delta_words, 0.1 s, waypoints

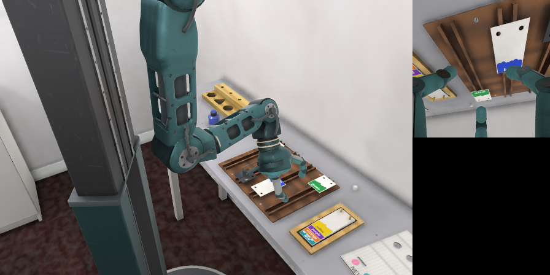R 193 690 719, 38 91 17, 20 -27 94, 84, tips 0 -50 153, 44 25 153, -44 25 153. Base. Camera 752, -3 58 81, 100 5 0

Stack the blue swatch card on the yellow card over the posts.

R left 20 up 1 away 18 tipnear 6 ccw 18 tipright 1 open 1t500500500i500500500m500500500 B500500500
